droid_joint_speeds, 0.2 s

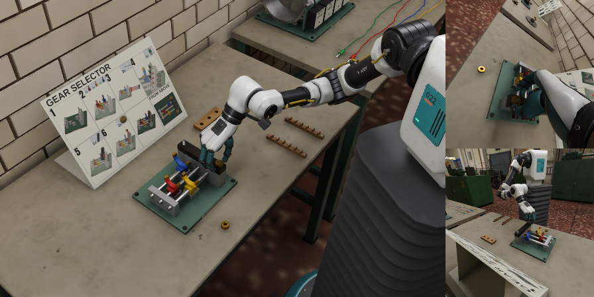R joints -5 37 119 38 -71 2, 419 -329 962, 0 0 -100, 96 27 0, 32, tips 15 23 125, 24 70 125, 6 70 125, -10 40 66, -21 39 60. Torso joints 458. Base. Camera 741 514 1954, -26 -65 -72, -93 36 1

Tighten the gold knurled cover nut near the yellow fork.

[0.00, 0.01, 0.00, 0.01, 0.01, 0.00, 0.68, 0.000, 0.000, 0.000, 0.000, 0.000, 0.000, 0.000, 0.000, 0.000, 0.000, 0.000, 0.000, 0.000, 0.000, 0.000, 0.000, 0.000, 0.000, 0.00]
